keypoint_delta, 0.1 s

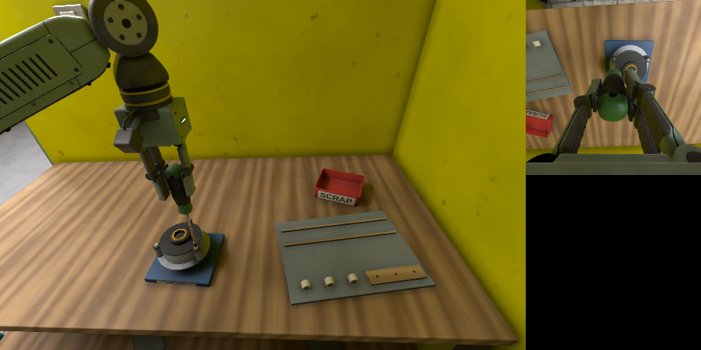R -166 263 347, 0 100 0, -99 0 11, 31. Base. Camera 511, -3 58 81, 100 6 0

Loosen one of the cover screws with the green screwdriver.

R498503501488500522513500479 B500500500
